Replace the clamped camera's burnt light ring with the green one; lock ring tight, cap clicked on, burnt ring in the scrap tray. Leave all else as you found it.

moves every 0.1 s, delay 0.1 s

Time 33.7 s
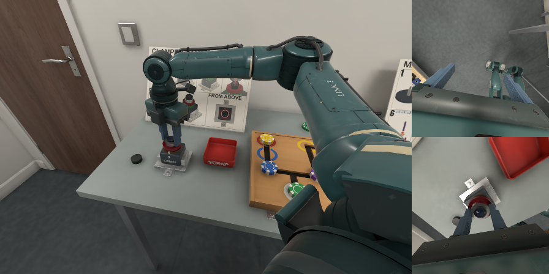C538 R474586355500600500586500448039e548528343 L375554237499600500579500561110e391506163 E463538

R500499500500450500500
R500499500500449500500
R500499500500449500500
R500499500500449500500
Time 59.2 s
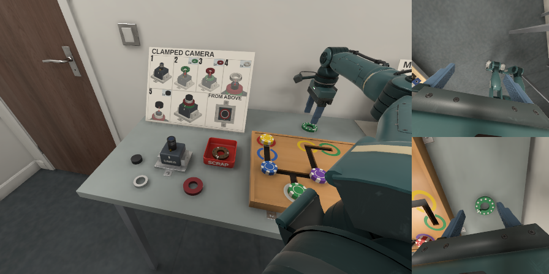C538 R601593400500600500516500599072e593539326 L375554237499600500579500561110e391506163 E463538

R500510501500503500500
hold
hold
hold
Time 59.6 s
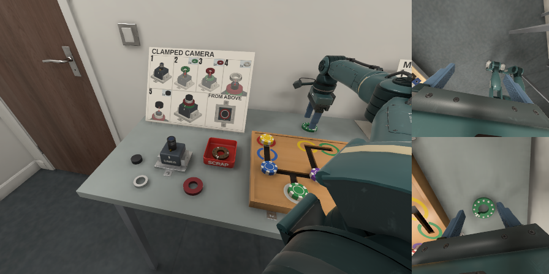C538 R603600401499600500524501597072e592541327 L375554237499600500579500561110e391506163 E463538

hold
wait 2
R505504501
R508509502
R507511502500500499500
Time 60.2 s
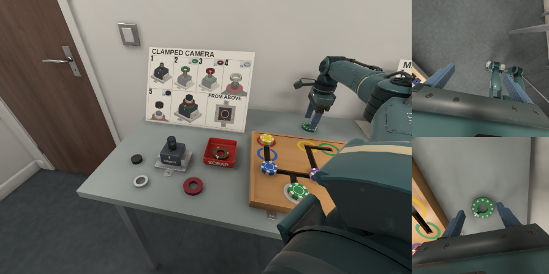C538 R604601401499600500524500597072e591541327 L375554237499600500579500561110e391506163 E463538

R505511501
R502510501
R500508500
R500505500
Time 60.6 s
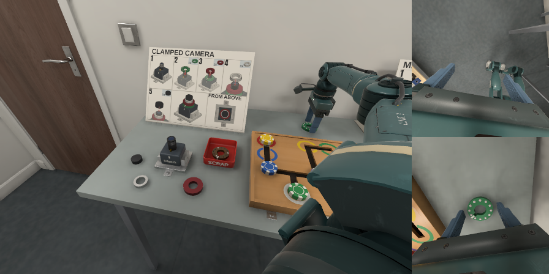C538 R606605401500600500524500597072e589542329 L375554237499600500579500561110e391506163 E463538

hold
hold
R500500500500500500472
hold
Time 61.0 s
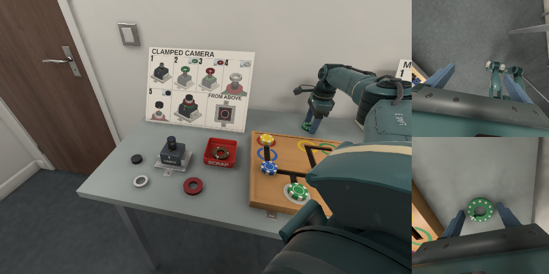C538 R606606402500600500524500597071e589543329 L375554237499600500579500561110e391506163 E463538

hold
hold
hold
hold
R500488500
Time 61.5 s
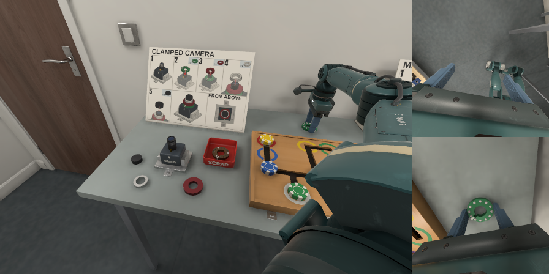C538 R606606402500600500524500597055e589543329 L375554237499600500579500561110e391506163 E463538

R500474500500501500500
R499460500500502500500
R496452498500502500500
R484454495500502500500
